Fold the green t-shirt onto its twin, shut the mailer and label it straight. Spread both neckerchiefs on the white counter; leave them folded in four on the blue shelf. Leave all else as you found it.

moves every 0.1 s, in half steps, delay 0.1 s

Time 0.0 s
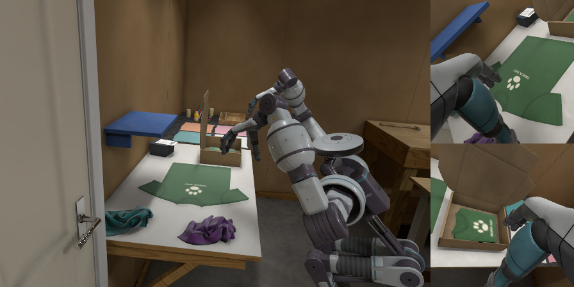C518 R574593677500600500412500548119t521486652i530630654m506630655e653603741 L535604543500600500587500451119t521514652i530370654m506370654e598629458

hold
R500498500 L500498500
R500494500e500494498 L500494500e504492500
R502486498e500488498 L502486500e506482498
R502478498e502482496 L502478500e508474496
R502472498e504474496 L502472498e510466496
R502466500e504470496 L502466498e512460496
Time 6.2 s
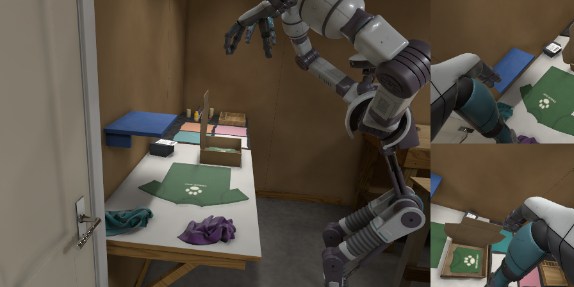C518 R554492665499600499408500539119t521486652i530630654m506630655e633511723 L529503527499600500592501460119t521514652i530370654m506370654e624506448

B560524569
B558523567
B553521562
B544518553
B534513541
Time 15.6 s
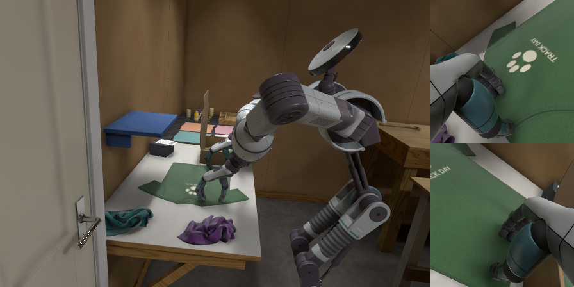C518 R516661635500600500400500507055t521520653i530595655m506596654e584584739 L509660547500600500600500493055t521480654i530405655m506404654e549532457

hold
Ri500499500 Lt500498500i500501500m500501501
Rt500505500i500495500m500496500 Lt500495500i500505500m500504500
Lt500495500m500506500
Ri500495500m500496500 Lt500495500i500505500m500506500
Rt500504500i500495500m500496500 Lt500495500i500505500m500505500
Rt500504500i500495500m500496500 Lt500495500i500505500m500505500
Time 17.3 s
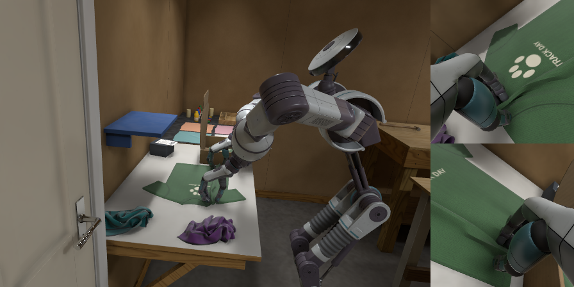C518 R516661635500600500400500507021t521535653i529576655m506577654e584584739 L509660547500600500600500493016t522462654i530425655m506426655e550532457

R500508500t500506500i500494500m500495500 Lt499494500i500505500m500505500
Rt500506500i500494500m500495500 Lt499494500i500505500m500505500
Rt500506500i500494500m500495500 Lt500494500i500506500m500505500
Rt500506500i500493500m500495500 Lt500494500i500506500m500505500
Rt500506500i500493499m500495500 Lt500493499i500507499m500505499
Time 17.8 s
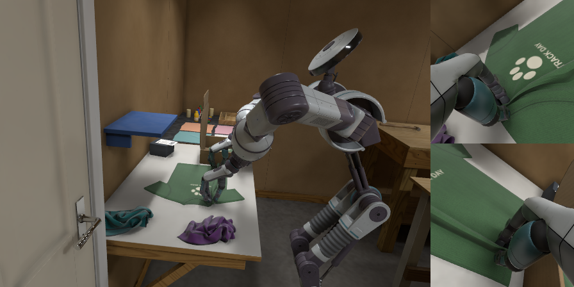C518 R515661634500600500400500507005t521543654i529567655m506569654e584584739 L509660547500600500600500493003t521456654i530432655m506433655e549532457

R500506500t500507500m500495500 Lt500497499i500507499m500506500
Rt500503499i500496499m500495500 Lt500491497m500503498
R500508500m500495500 Lt502479494i499512496m500506497
Rt501515495i500489496m500497498 Lt503468488i499518492m500508495
Rt502526491i499483493m500495496 L500506498t504464486i498521490m501510495
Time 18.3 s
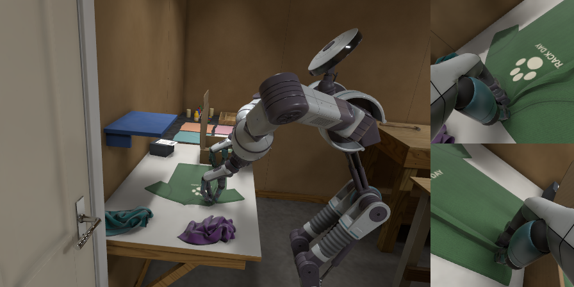C518 R515660634500600500400500507000t521544654i530564655m506563655e584584739 L509660547500600500600500493000t521456655i530435656m506435655e549532457

Rt504536486i498477490m501492495 L500506498
Li495519491m501510495
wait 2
Ri496478490
hold
L500508498
hold
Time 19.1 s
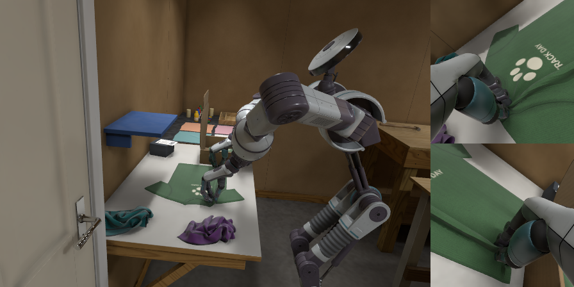C518 R516661634500600500400500507000t521547654i531564655m507562654e584584739 L509660547500600500600500493000t520454654i533439654m506435655e550532457

L500506498500500500500
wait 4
R498508502
L500508498
hold
hold
L500506498
hold
R500506502
hold
hold
L500508498
R498508500
hold
hold
R500500500 L500500498
R502492500 L502492496
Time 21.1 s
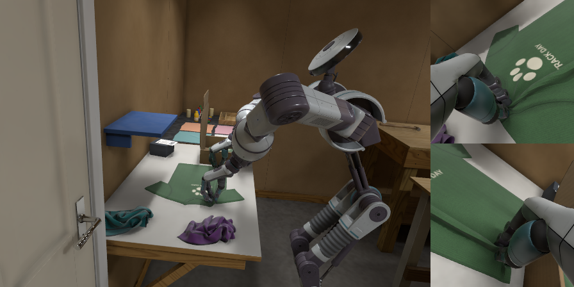C518 R516661634500600500400500507000t521547654i531564655m507562654e584584739 L509660547500600500600500493000t520454654i533439654m506435655e550532456

R504480498 L504482494
R506468498 L506472494
R508464495 L508464493
R508464495 L506464494
R506464496e496482500 L504466496
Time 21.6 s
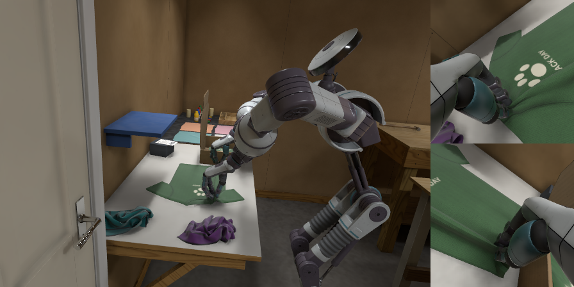C518 R517654633500600500400500507000t521547654i531564655m507562654e584582740 L511653545500600500600500493000t520453654i533439654m506435655e553528454

R506464498e496476500 L504466496
R506464496 L506466494
R506466496 L506468494
R506474498 L506474494
R504482500 L504482496
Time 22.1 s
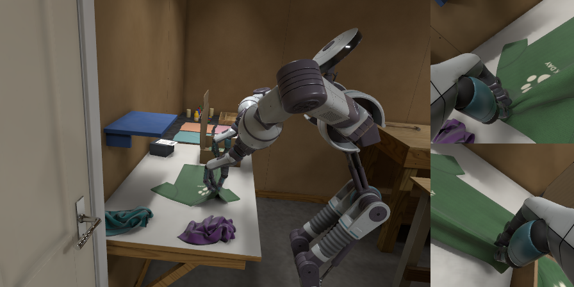C518 R518645632500600500400500507000t521547654i531564655m507562654e584577740 L512645544500600500600500493000t520453654i533439654m506435655e559522451

R502490500 L502490498
L500498500
hold
hold
hold
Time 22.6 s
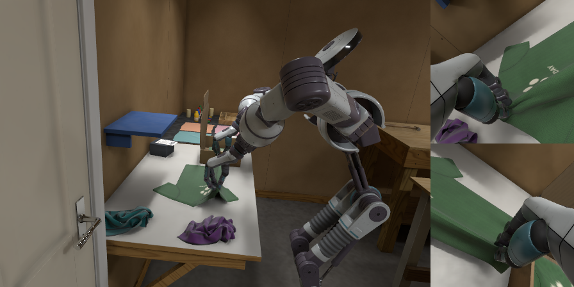C518 R519643632500600500400500507000t521547654i531564655m507562654e584576740 L512643544500600500600500493000t520453654i533439654m506435655e561521450

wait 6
R500494498 L500494498
R500488498 L502488498
R502482496 L502482496
R504478496 L502478494
R502472494 L502472494
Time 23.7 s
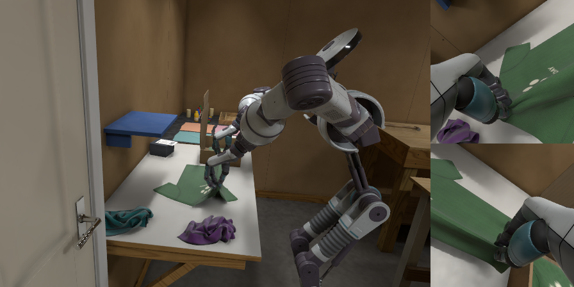C518 R519641632500600500400500507000t521547654i531564655m507562654e583576740 L512641543500600500600500493000t520453654i533439654m506435655e562519450

R502468494 L503468492e524474494
R503464492 L505464492
R505460492e490478495 L505460492
R507456489e487474493 L507456491
R507454489e490474497 L507452491
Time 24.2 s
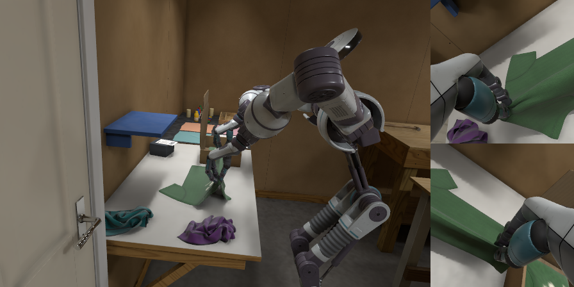C518 R520632630500600500400500507000t521547654i531564655m507562654e581572739 L513632541500600500600500493000t520453654i533439654m506435655e569513447

R507454491 L507452491
R507452491 L505452492
R508452493 L507452491
R508452493 L507452491
R510452493 L510452493
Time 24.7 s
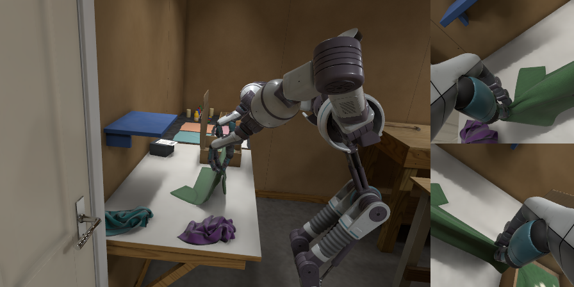C518 R522620628500600499400500507000t521547654i531564655m507562654e579566738 L515619539500600500600500493000t520453654i533439654m506435655e579507444

R510452493e491470493 L510452493
R510452493e491468493 L510452493
R512452493 L510452493
R512454493 L512452493
R512452493 L512452493
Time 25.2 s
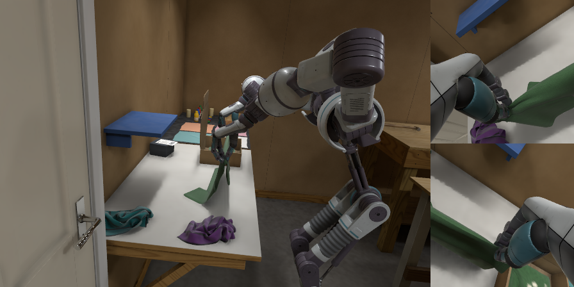C518 R524607626500600500400500507000t521547654i531564655m507562654e577560737 L518607537500600500600500493000t520453654i533439654m506435655e589501441

R512454493 L512454493
R514452493 L514454493
R514454495e495468492 L514452495
R514452495 L514452495e540484495
R516452495 L516452495
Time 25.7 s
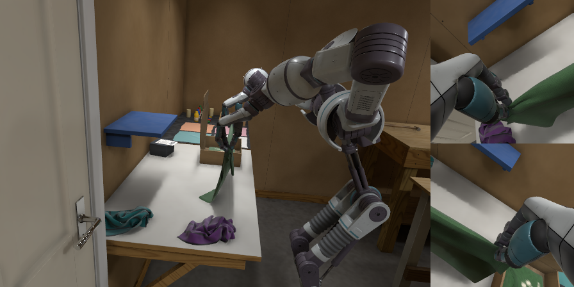C518 R527594624500600500400500507000t521547654i531564655m507562654e576553736 L521594536500600500600500493000t520453654i533439654m506435655e600498438

R516454495 L516454495
R514456495 L514456495
R512460495 L512458495
R512464497 L512462495
R512468499 L512468497
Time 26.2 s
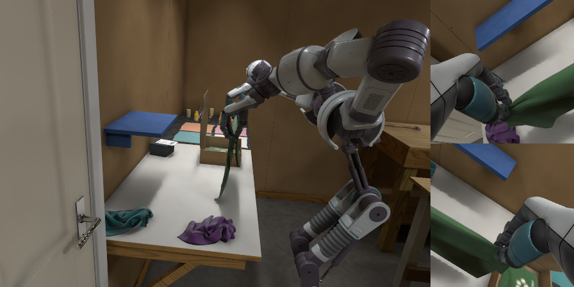C518 R531583622500600499400500507000t521547654i531564655m507562654e575546734 L525582534500600500600500493000t520453654i533439654m506435655e609496436

R510472499 L510472497
R508474499 L508476497
R506480500 L508482499
R506486500e502486496 L506486500
Re502490498
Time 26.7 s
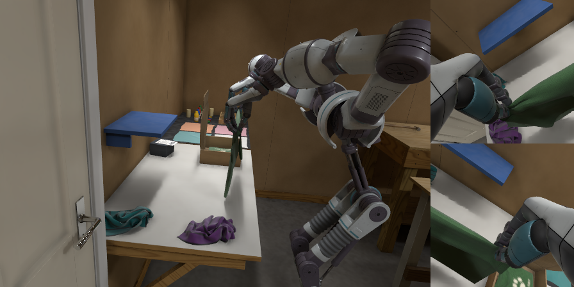C518 R534576622500600500400500507000t521547654i531564655m507562654e575543733 L527576534500600500600500493000t520453654i533439654m506435655e614496435

L500496498
R500500500
hold
hold
L500500500
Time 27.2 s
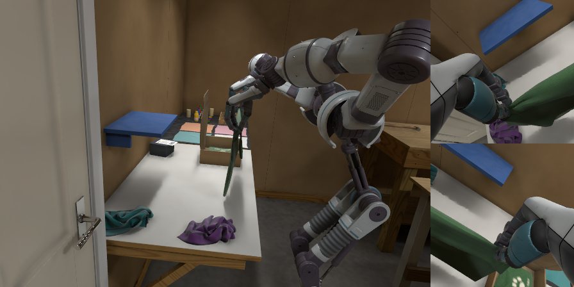C518 R534575622500600500400500507000t521547654i531564655m507562654e575541733 L528574534500600500600500493000t520453654i533439654m506435655e615496435

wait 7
R496502498 L496502498
R492506497 L492506497
R488510495 L488510495
R486512495 L485512493
R482514495 L483516493
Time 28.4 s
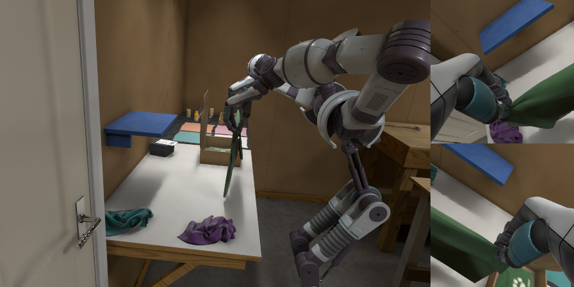C518 R533576621500600500400500507000t521547654i531564655m507562654e574542733 L526576533500600500600500493000t520453654i533439654m506435655e614496435

R479516494 L481518493
R476518496 L478520496
R474522500 L474522498
R474522502 L474524500
R474524502 L474522502
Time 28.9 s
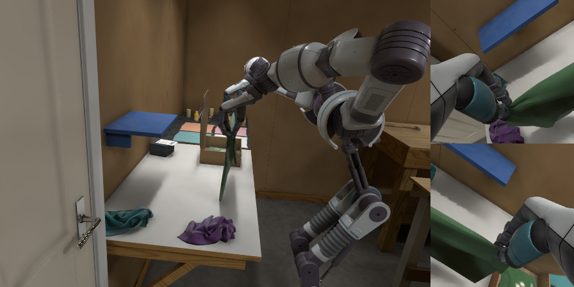C518 R527580620501600500400501507000t521547654i531564655m507562654e572545731 L521580532500600500600500493000t520453654i533439654m506435655e610496436

R474522502e500508502 L474522502
R474522502 L476524502
R474522502 L476524502
R476526502 L474524500
R474522504 L474522500
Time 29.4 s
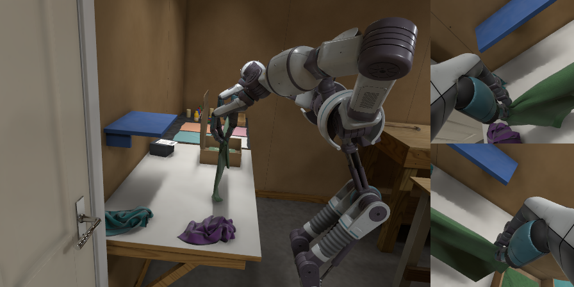C518 R520586621501600500400501507000t521547654i531564655m507562654e571548731 L514587532500600500600500493000t520453654i533439654m506435655e602495439

R474522504 L474524502
R474524502 L474524502
R474524502 L474524500
R474522502 L476524500
R474522502 L476524502
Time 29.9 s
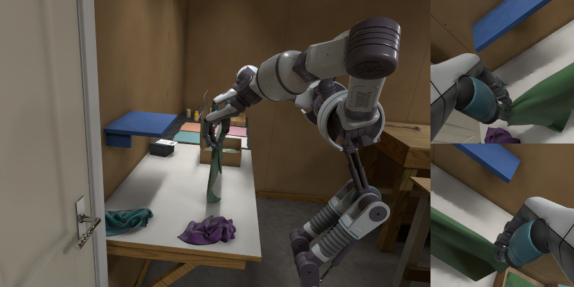C518 R513593621501600500400501507000t521547654i531564655m507562654e570553731 L507593533500600500600500493000t520453654i533439654m506435655e595496442

R476524502 L474524502
R474524502 L476526502
R474524502e496506496 L476524502
R474526502 L474524500
R476524502 L474526500
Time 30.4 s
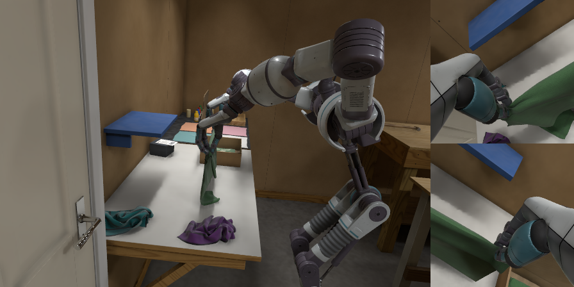C518 R507599622501600500400501507000t521547654i531564655m507562654e568556730 L501599533500600500600500493000t520453654i533439654m506435655e588497445

R476524504 L474524502
R474524504 L476524502
R474524504 L476524502
R476526502 L476526500
R476526502 L474526500
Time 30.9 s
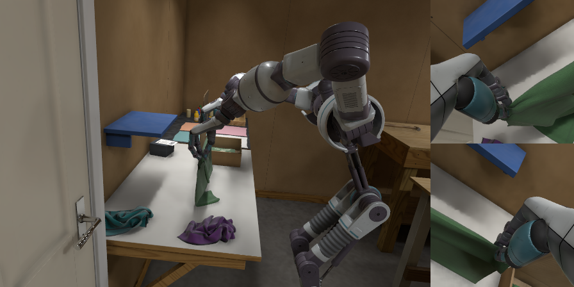C518 R500605622501600500400501507000t521547654i531564655m507562654e567559729 L494606534500600500600500493000t520453654i533439654m506435655e581499448

R474526502 L474526502
R474526502 L476526502
R476526502e493506492 L476526502
R476526502 L476526500
R476524502 L474526500
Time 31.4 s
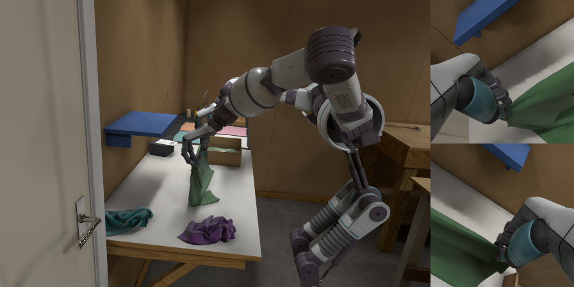C518 R493612623501600500400501507000t521547654i531564655m507562654e566563728 L487613534500600500600500493000t520453654i533439654m506435655e574502451

R476528502 L476526502
R474526502 L474526502
R476528504 L476526502
R478526504 L478526500500500500500
R480522501 L480522500
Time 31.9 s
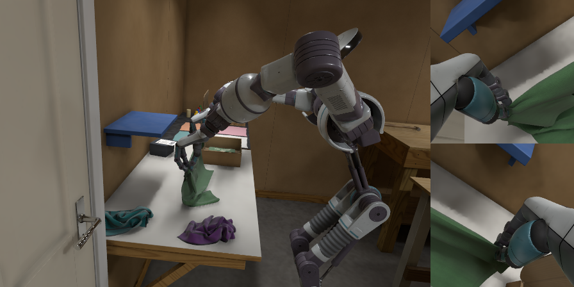C518 R487619623501600500400501507000t521547654i531564655m507562654e564566726 L481620535500600500600500493000t520453654i533439654m506435655e567505454

R482518501 L484518501
R486516501 L486516501
R490512501 L490514501
R492510501 L492510499
Re498496498 L494504498
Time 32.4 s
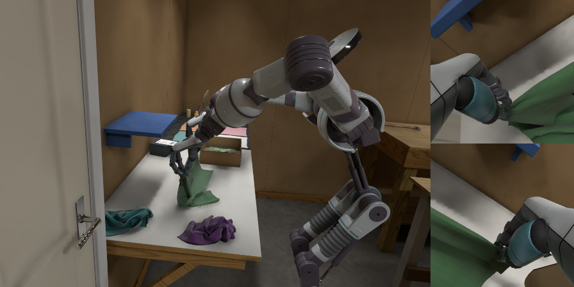C518 R483624623501600500400501507000t521547654i531564655m507562654e563569725 L477625535500600500600500493000t520453654i533439654m506435655e563508456

hold
hold
R500500502
hold
hold
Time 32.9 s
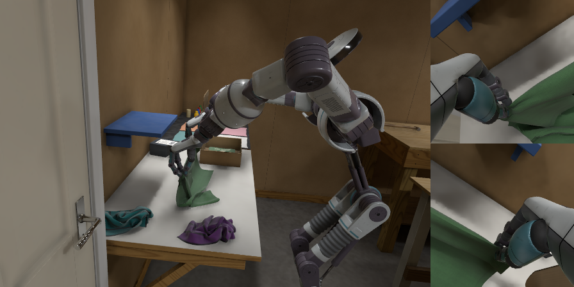C518 R482625623500600500400500507000t521547654i531564655m507562654e563569725 L476625535500600500600500493000t520453654i533439654m506435655e562508456

L500500500
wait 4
R504498500500500502500 L502500500500500502500
R508498499500500504500 L504498500500500504500
R512498499500502506500 L508496499500500506500
R516496499500502506500 L510496499500500506500
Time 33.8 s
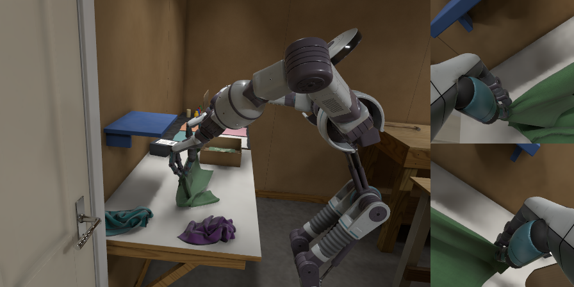C518 R483625623498600500400498507000t521547654i531564655m507562654e563569725 L476625535498600500600502493000t520453654i533439654m506435655e563509455

R520496499501500508500 L512498499501500508500
R522496498501500510500 L512498499501500510500
R524498500503500512500 L516500499501500510500
R526498500503500512500 L518500499501500512500
R526500500501500512500 L518500499501500512500
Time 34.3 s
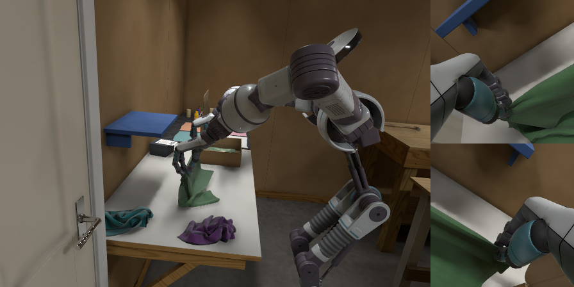C518 R488624623489599501401489508000t521547654i531564655m507562654e566570727 L479625535490600501599510493000t520453654i533439654m506435655e565512450

R526502498501500512500e511502509 L518500499501500512500
R526504498501500512500 L518500499501500512500
R524504498501500512500 L518504499501500514500
R524508500501500514500 L520508499501500514500
R524510498503500514500 L520512499499500514500
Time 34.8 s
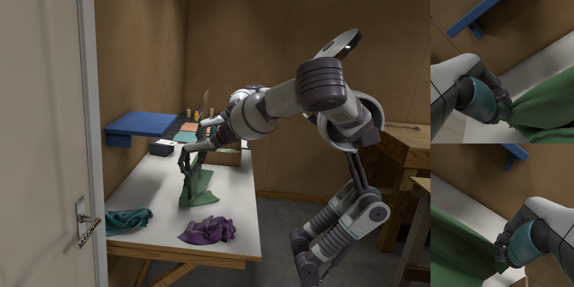C518 R494624623478598501403478507000t521547654i531564655m507562654e569572730 L484625535479598502597521493000t520453654i533439654m506435655e569519444

R524514498501500514500 L520514499499500514500
R522518498501500514500 L520518499501500514500
R524522500501500514500 L520520499501502514500
R524522498501500514500e508518503 L520522499501502514500
R522524498501500512500 L520524499501500514500
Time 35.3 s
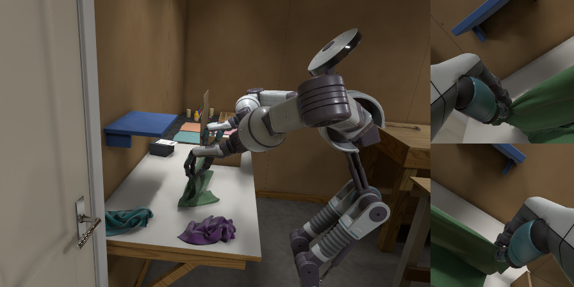C518 R500628622466594502406466507000t521547654i531564655m507562654e572577732 L488629534467594502594533493000t520453654i533438654m506435655e571529438

R520526499501500512500 L520524499503500514500
R522530500501500514500 L522528498501500514500
R522530500501500514500 L522530498501500514500
R524530500501500514500 L522530498501500514500
R522530498501500514500e508528499 L522528498501500514500
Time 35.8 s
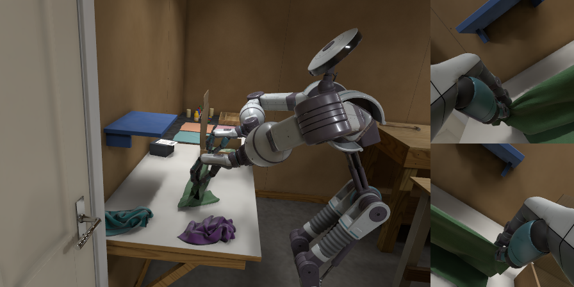C518 R505635622455589503411455507000t521547654i531564655m507562654e574584732 L493635534455589503589545493000t520453654i533438654m506435655e571539435

R522532498503500514500e506528498 L524530498501500514500
R522530498503500514500e506530496 L522530498501500514500
R524528498501500514500e508532495 L522528496501500514500
R524528500501500514500e508530495 L522526498501500514500
R524526500501500514500 L524524498501500514500
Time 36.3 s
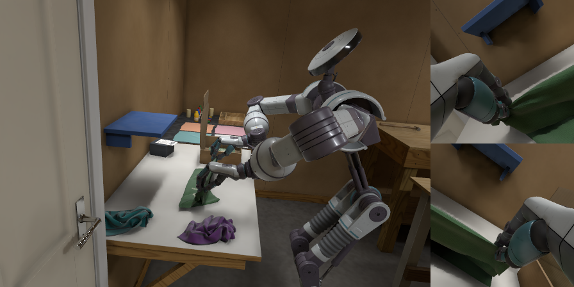C518 R511642622444583504418444506000t521547654i531564655m507562654e576592731 L499642534444583504583556494000t520453654i533439654m506435655e570549434

R524524498501500512500 L524524498501500512500t505467486
R524522498501502508500 L522520498501500508500
R524520498 L522518498
R526520498500500502500 L524518498500500502500
R526518498e506512498 L526518498500500502500e494512504
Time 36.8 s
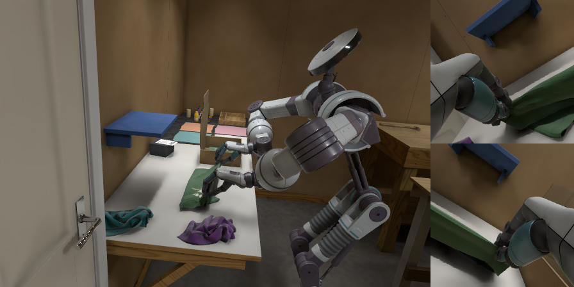C518 R517648621438578505422438506000t521547654i531564655m507562654e578599730 L505648533438579505578562494000t520453654i533439654m506435655e568556435

R528518498e504512498 L526518498e483502513
R526518498500500502500e504514498 L524516498498500502500e473492520
R526520500e508518497 L524518498e479502516
R526516500e508516497 L524516500500500502500e492510507
R526516498e506516496 L524516498e496516502
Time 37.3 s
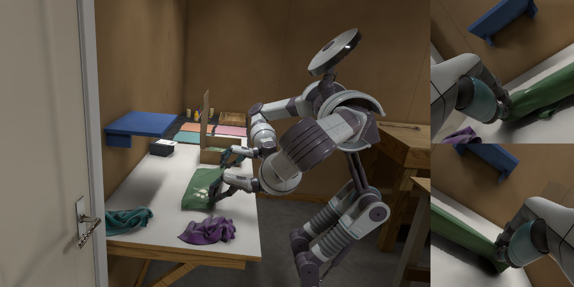C518 R524653621437577505423436506000t521547654i531564655m507562654e580603730 L511652533437577505577563494000t520453654i533439654m506435655e565557437

R524514496500500502500e504516496 L524514498
R520512499e504512496 L520512499
R518510501 L516510499500500502500
R514508501 L512508499e491506509
R510506499 L510506499e485496511
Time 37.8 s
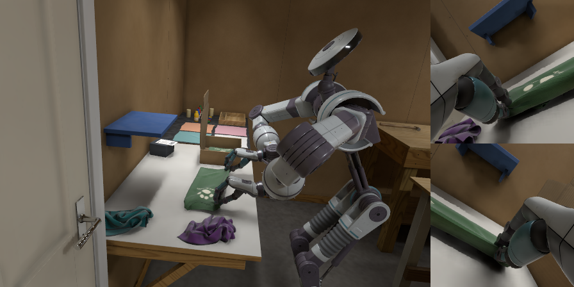C518 R530656620436577505424436506000t521547654i531564655m507562654e581607729 L517655533436577505576564495000t520453654i533439654m506435655e564561438

hold
hold
hold
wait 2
R504502502500500498500 L504502500498500496500
R508504501500500494500 L508504499497500492500
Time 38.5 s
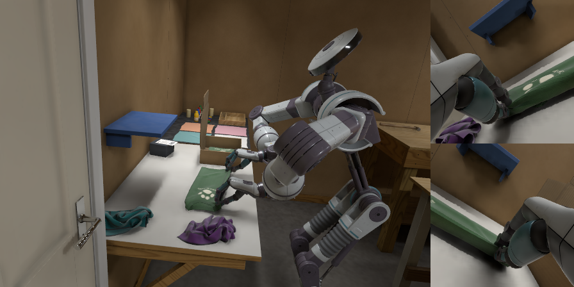C518 R531656620436577505423436506000t521547654i531564655m507562654e581608729 L517656533436577505576564495000t520453654i533439654m506435655e562561439

R510504499499500490500 L510504497499500490500
R510502499499500490500 L508504497499500490500
R508504499499500490500 L508506497499500490500
R506506500501500492500 L508506499499500492500
L506504500500500494500
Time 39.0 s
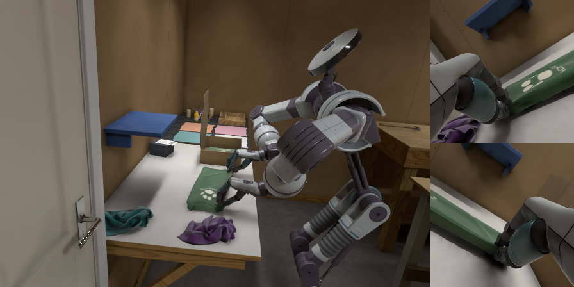C518 R533658620442581504419442506000t521547654i531564655m507562654e582607730 L520657532442582504581558494000t520453654i533439654m506435655e564559438

R502500500500500498500 L502500500
hold
hold
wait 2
Rt503529488i498481491m499495496 Lt505471488i496515493m501508495
Rt502514495i498495497m499504499 Lt503487494i497503497m500499498
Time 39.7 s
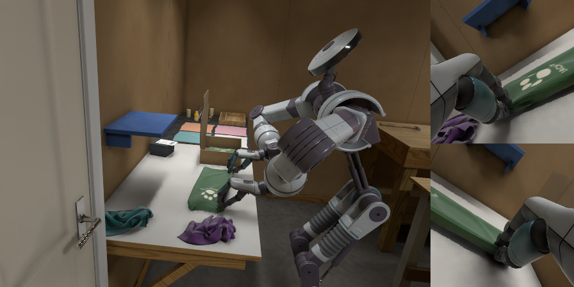C518 R534658620444583504418444506000t521547654i531564655m507562654e582607730 L521657532444583504583556494000t520453654i533439654m506435655e564558437

Rt501495498i501511500m499513500 Lt502505499i498487501m500488500
Rt502488500i503515500m500514501 Lt502512500i499484501m500486500
Rt502485500i502517500m500514501 Lt502514501i498483500m500487501
Rt500491501i501508499m500507501 Lt500509500i498491499m500494500
Rt500497500i500501499 Lt500502500i499497500m500499500
